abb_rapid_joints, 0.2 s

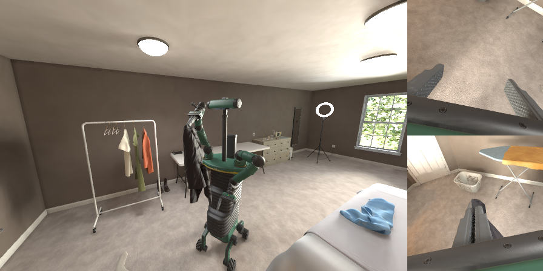R joints 27 26 97 52 113 -81 34, 573 -26 827, 82 9 -57, 12 -99 1, 4. L joints 49 75 34 140 0 -66 131, 453 219 114, 71 -1 -70, 0 -100 1, 109. Torso joints 726. Base. Camera 1354 652 916, -81 -56 -17, -57 82 -2
T_ROB_R: MoveAbsJ [27.1,25.8,96.7,52.0,112.8,-81.4,33.7], vmax, fine, tool0;
T_ROB_R: g_MoveTo 4.4;
T_ROB_L: MoveAbsJ [48.8,75.1,33.9,140.2,0.1,-65.9,130.7], vmax, fine, tool0;
T_ROB_L: g_MoveTo 108.5;
Set_torso [725.9];
Set_base [0.0,0.0,0.0];

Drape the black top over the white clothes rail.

T_ROB_R: MoveAbsJ [27.7,25.6,97.1,52.4,112.9,-81.2,33.9], vmax, fine, tool0;
T_ROB_R: g_MoveTo 4.0;
T_ROB_L: MoveAbsJ [48.7,75.1,33.9,140.3,0.3,-66.1,130.6], vmax, fine, tool0;
Set_base [42.9,-30.6,-3.9];
